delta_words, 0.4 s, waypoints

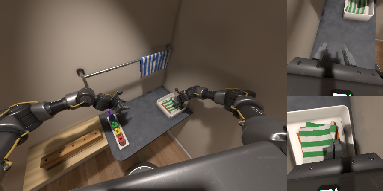R 299 733 563, -8 90 43, 81 -19 55, 3. L -125 566 408, 47 75 46, 53 18 -83, 49. Base. Head -11 49. Camera 772, 0 75 66, 100 0 0

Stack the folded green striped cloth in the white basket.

R right 3 down 1 away 2 tipaway 0 close 3 L tipaway 0 B500500500
